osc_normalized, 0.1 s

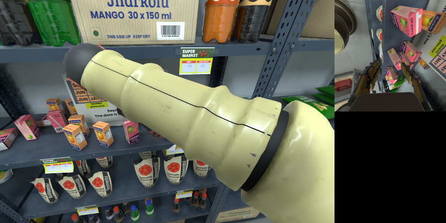R 435 133 116, 36 -50 -79, 93 14 33, 68. Base. Head -10 32. Camera 62 178 400, 83 -15 -53, -17 -98 0

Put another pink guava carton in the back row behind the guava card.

[-0.012, -0.006, 0.008, 0.102, -0.037, -0.046, -0.04, 0.000, 0.000, 0.000, 0.000, 0.000]
